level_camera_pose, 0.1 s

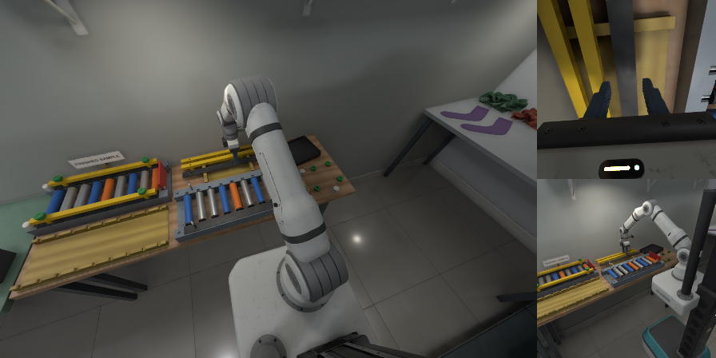R -171 661 663, 0 100 0, 32 0 -95, 43. Base. Camera 740, 0 79 61, 100 0 0
R457665416500600500532500405043 B500500500

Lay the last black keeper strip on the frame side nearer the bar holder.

R453672414500600501532501405043
